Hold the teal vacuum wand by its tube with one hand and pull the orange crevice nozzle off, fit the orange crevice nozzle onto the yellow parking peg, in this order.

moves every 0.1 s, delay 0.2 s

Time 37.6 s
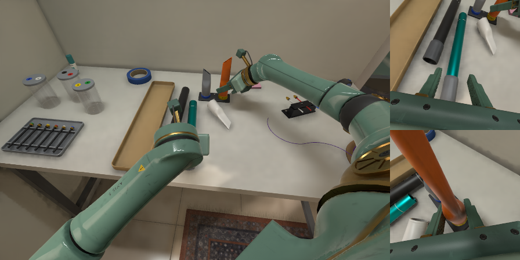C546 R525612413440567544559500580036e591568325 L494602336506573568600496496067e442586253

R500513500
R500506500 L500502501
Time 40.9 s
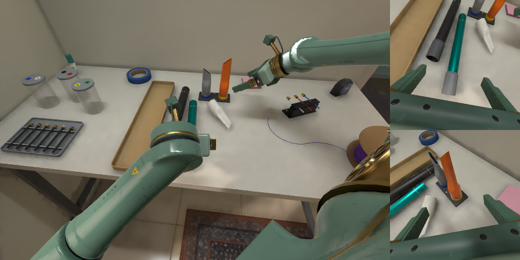C546 R542596400441567544560499580110e606529318 L494599333506574567600496496110e441587252

hold
hold
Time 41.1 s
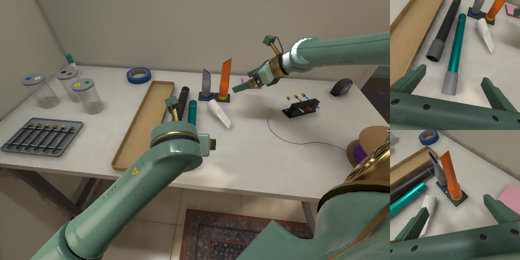C546 R542596400441567544560500580110e606529318 L494599333506574567600496496110e441587252

hold
hold
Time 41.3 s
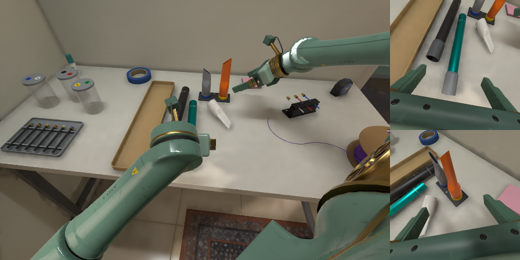C546 R542596400441567544560500580110e606529318 L494599333506574567600496496110e441587252

done
